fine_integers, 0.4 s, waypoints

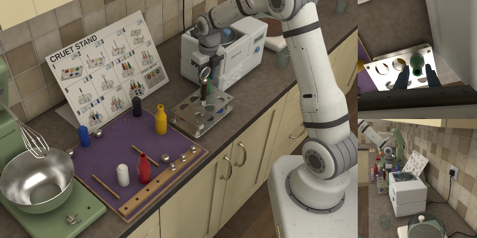R 353 -448 131, -1 0 -100, -78 -62 1, 35. Base. Camera 449 650 1011, 0 -71 -70, -100 -1 1
35298,-44814,13117,28225,-13659,-119,3515,0,0,0

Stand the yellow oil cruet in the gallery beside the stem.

40139,-40215,16254,28758,-13083,-978,3515,50,-1,0
